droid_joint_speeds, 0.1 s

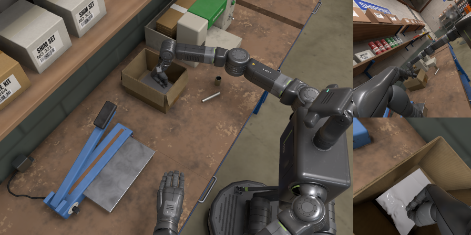R joints 90 31 -87 35 88 -79 12, 628 -346 82, -42 11 -90, 90 -9 -43, 0, tips 13 40 124, 22 48 125, 4 50 125, -12 51 122, -27 52 109. L joints 66 43 -9 81 118 -103 -38, 440 262 341, 4 -54 -84, -6 84 -54, 96, tips 15 12 123, 21 -106 124, 4 -106 125, -13 -107 122, -28 -104 102. Torso joints 321. Camera 399 576 1294, 9 -52 -85, -98 -20 2

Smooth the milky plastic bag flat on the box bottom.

[-0.20, -0.09, 0.05, -0.14, -0.01, 0.13, 0.35, 1.00, 0.000, 0.000, 0.000, 0.000, 0.000, 0.000, 0.000, 0.000, 0.000, 0.000, 0.000, 0.000, 0.000, 0.000, 0.000, 0.00, 0.00, 0.00, 0.00, 0.00, 0.00, 0.00, 0.00, 0.000, 0.000, 0.000, 0.000, 0.000, 0.000, 0.000, 0.000, 0.000, 0.000, 0.000, 0.000, 0.000, 0.000, 0.000, 0.000]
